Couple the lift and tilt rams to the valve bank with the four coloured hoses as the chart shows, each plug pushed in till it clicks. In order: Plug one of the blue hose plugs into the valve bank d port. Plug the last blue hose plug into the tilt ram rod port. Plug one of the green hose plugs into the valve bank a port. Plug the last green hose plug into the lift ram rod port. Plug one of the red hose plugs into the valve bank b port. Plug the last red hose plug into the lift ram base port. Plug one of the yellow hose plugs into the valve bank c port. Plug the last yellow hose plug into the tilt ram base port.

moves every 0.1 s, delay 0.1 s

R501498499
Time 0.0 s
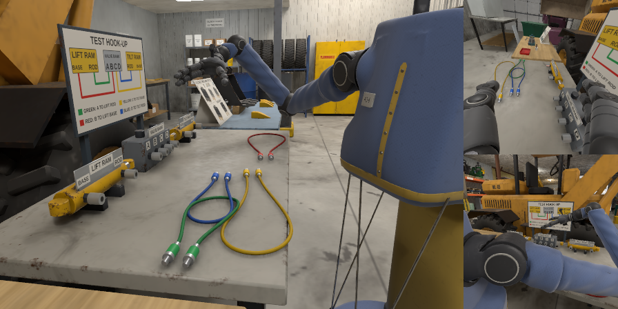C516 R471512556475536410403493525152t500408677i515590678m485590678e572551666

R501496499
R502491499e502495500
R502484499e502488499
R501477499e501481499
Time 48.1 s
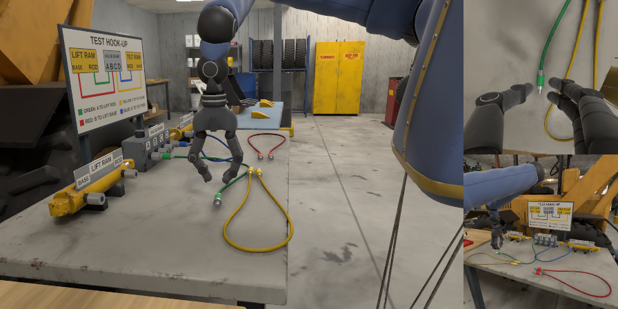C516 R488568448500600500600500496027t500474676i515524678m485524678e519431539

hold
hold
hold
R500498499
hold
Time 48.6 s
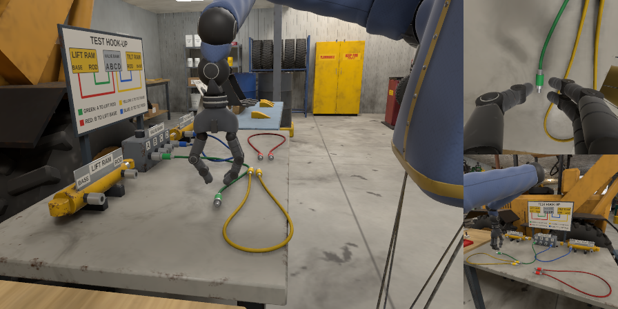C516 R488568448500600500600500496027t500474676i515524678m485524678e518432538

R500498500
hold
hold
hold
R500504498t500499500i500501500m500501500
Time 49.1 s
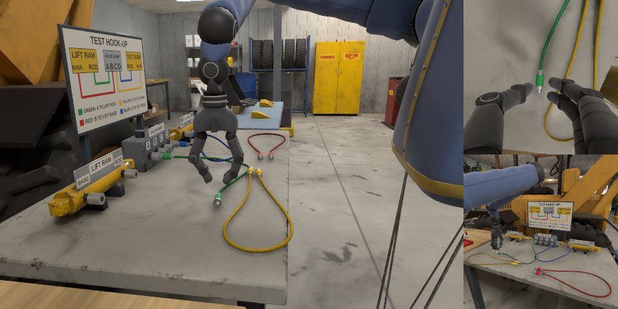C516 R488568448500600500600500496027t500474676i515524678m485524678e518432539

R500509499e498506501
R500515500500499500500e496510499
R499520500m500501500e495515502
R500522499e494518501
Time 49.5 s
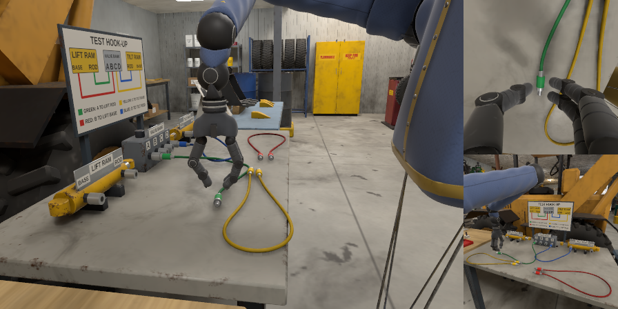C516 R488573448500600500600500497028t500474677i515525678m485524678e516436538

R500520499e494518500
R501514499e496513501
R501509499e498508501
R501504499
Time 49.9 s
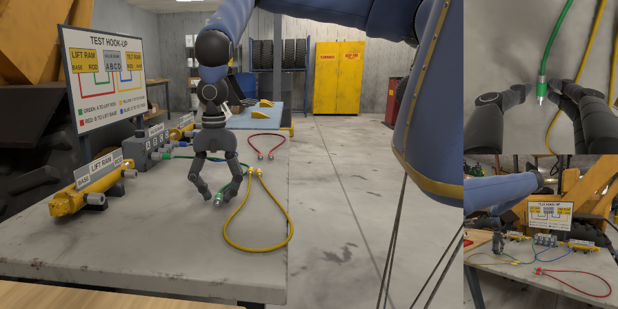C516 R487581449501600500600499497029t500474677i515525678m485525678e514441537

hold
hold
Rt500503500i500497500m500496500
Rt500504500i500496500m500495500
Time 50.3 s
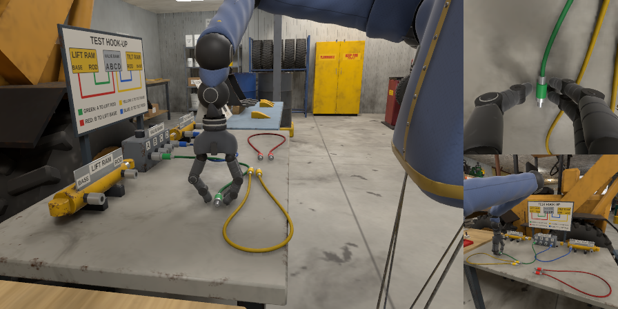C516 R487582449500600500600500497029t500474676i515525678m485525678e514441537

Ri500496500m500495500
Rt500504500i500496500m500495500
Rt500504500i500496500m500495500
Rt500504500i500496500m500495500
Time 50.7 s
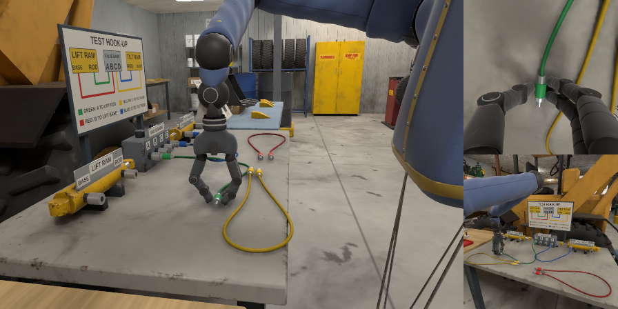C516 R487582449500600500600500497019t500478676i515520678m485519678e514441537

Rt500499500i500496500m500499500
Rt500501500i500501500m500499499
Rt500514495i500491497m500489496
Rt500527488i500481492m500479491
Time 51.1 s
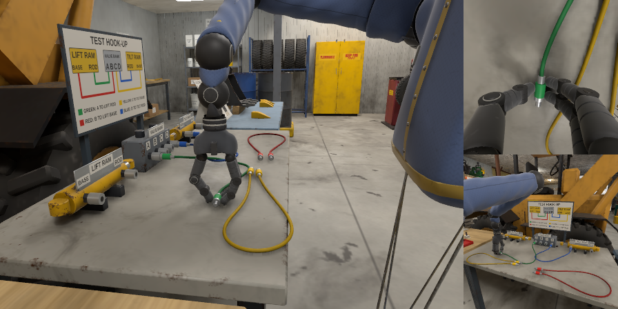C516 R487582449500600500600500497017t500478676i515518678m485518678e514441537

Rt500535481i500473487m500472487
hold
Ri500474488m500472487
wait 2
R500491499
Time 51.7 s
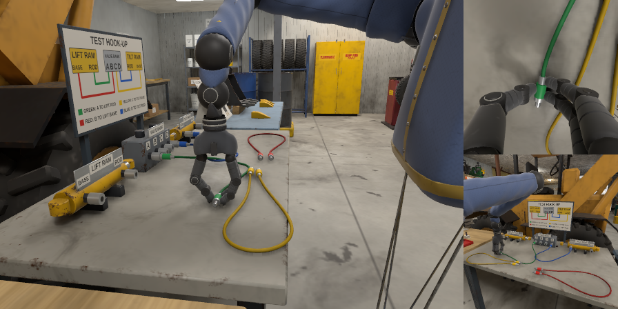C516 R487582449500600500600500497012t500481675i515516677m485516678e514441537

R498481500500501500500
R496471501500506500500
R494466503500512500500
R490467505500519500500e511482507
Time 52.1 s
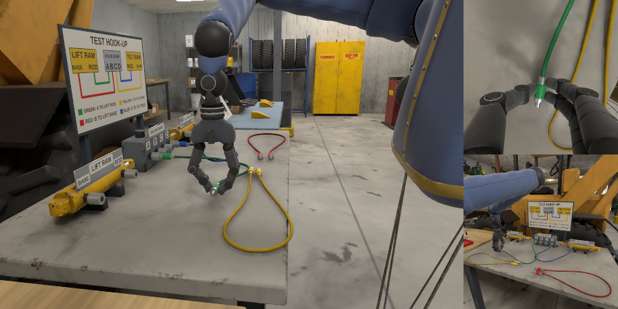C516 R486573449500600500600500490012t500482675i515516677m485516678e517437539

R487472506501524500500
R484478507501527499500
R482483509500528499500
R480488512500528500500
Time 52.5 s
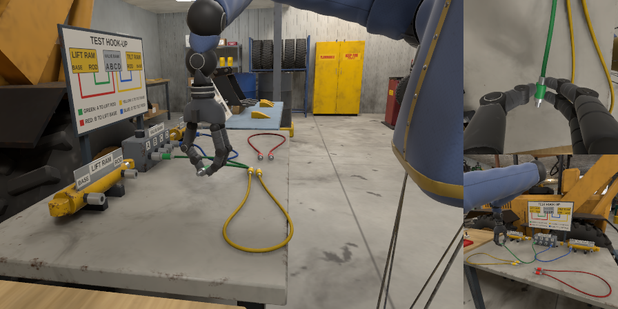C516 R479561453500600500586499450012t500481675i515516677m485516678e521431543

R478492512501528500500
R478496511501527500500e499506502
R477498511501528500500e499507503
R477500512501528500500e498510503
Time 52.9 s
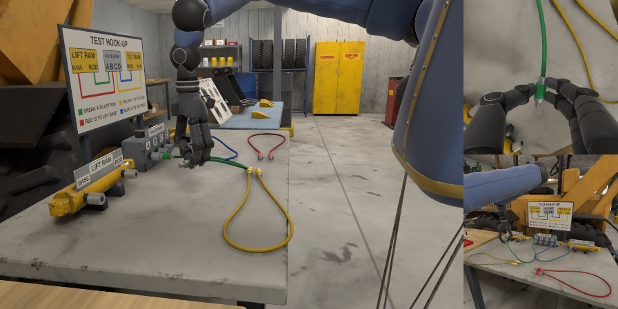C516 R470559458500600500562499422012t500481675i515516677m485516678e522433544

R478502512501527500500e498512504
R478505512501528501500e497514503
R477507511501528501500e495515501
R475512511500527500500e493518499
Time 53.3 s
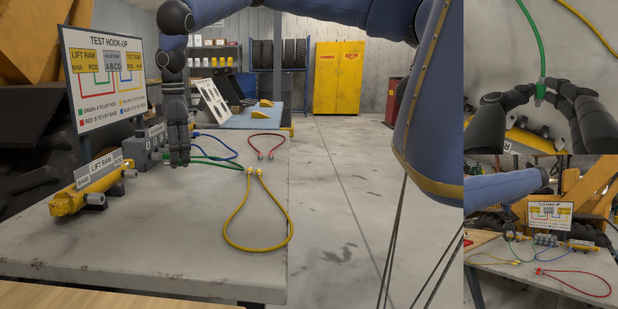C516 R458561464500600500519500402012t500481675i515516677m485516678e520439545

R473519511500525500500
R472521509501517501500
R473518507501508501500
R478510504
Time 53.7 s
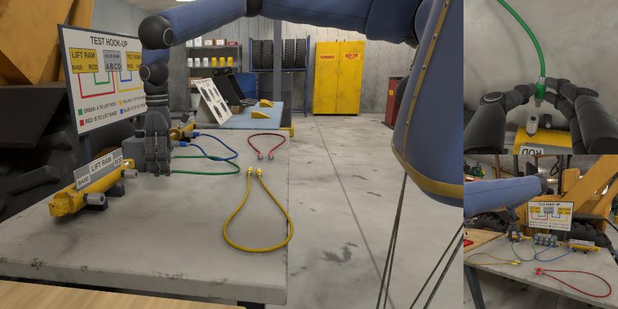C516 R445570469501600500492500400012t500481675i515516677m485516678e516447542

R484504502
R492499500
hold
hold
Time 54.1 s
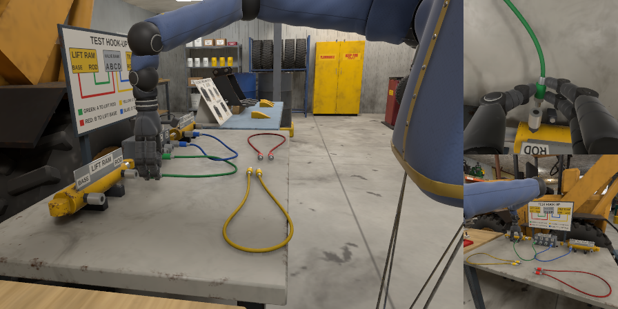C516 R441571470501600500492500400012t500481675i515516677m485516678e514449540

hold
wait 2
R501499498500501500500
hold
hold
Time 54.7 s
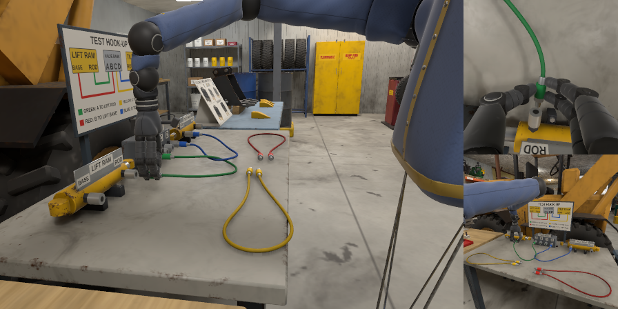C516 R441571470500600500492500400012t500481675i515516677m485516678e514449540

hold
R500498500500499500500
R498498501500498500500
R496498502500498500500
R496499501
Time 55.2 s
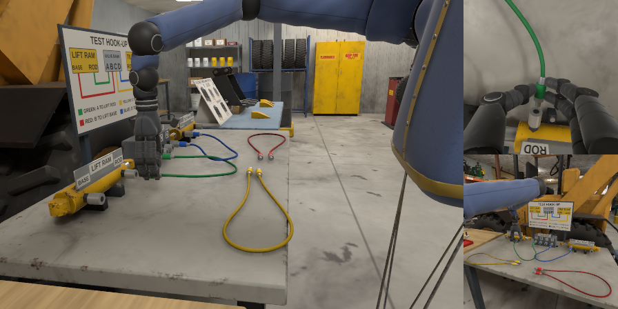C516 R440571470500600500493500400012t500481675i515516677m485516678e514449540

R495499500
R495498499
R495498500
R496498500e498499496
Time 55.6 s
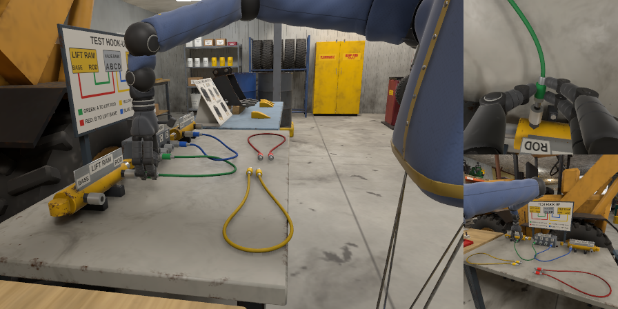C516 R438571471501600500494500400012t500481675i515516677m485516678e514449539

R496499500
R495498500
R496499500
hold
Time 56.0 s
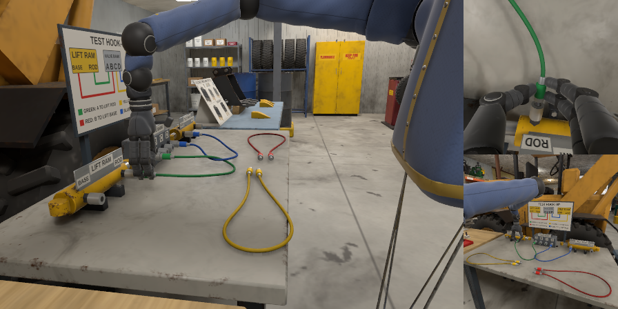C516 R436571471501600500494500400012t500481675i515516677m485516678e513448538

hold
R496499500
R493499500
R492499500
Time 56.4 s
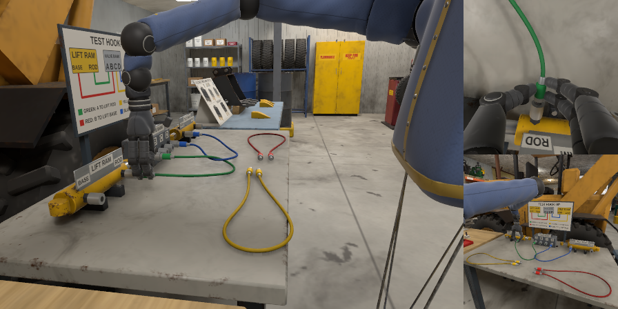C516 R435571471501600499494500400012t500482675i515516677m485516678e513448538

R491498500t500532483i500473487
R491498501t500533482i500474488
R491499501
hold
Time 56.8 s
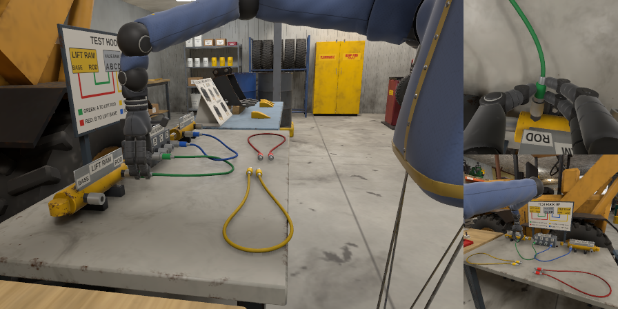C516 R433571472501600499494500400012t500482675i515516677m485516678e512449536

hold
R497498499
R500498499
R503499499
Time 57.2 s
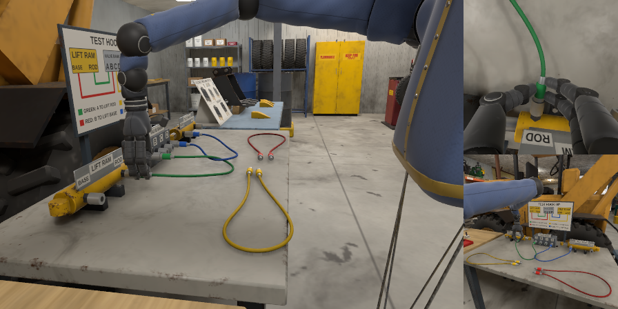C516 R433571472501600500494500400012t500482675i515516677m485516678e512449536

R504498498
R504498498
hold
hold
